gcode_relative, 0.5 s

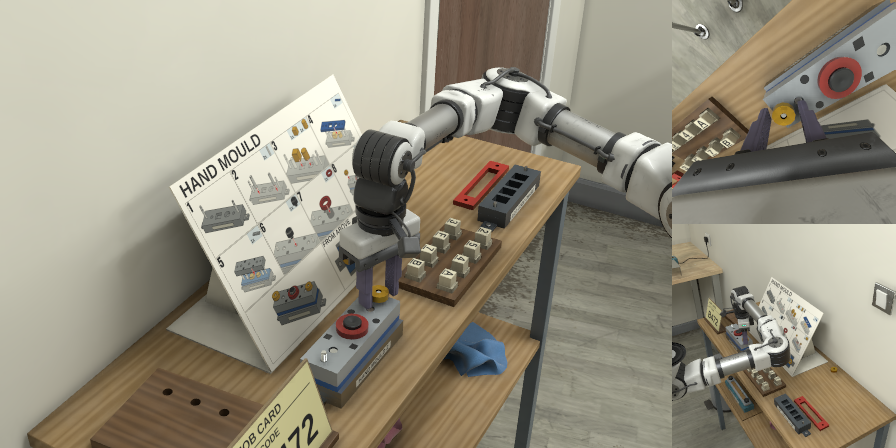R 595 296 76, 0 0 -100, 28 96 0, 39. Camera 8 1189 894, 50 -67 -55, -81 -59 -1

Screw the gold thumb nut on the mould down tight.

G91 G1 X0.1 Y-0.1 Z-0.7 A0.2 B0.0 C55.7 S38.9
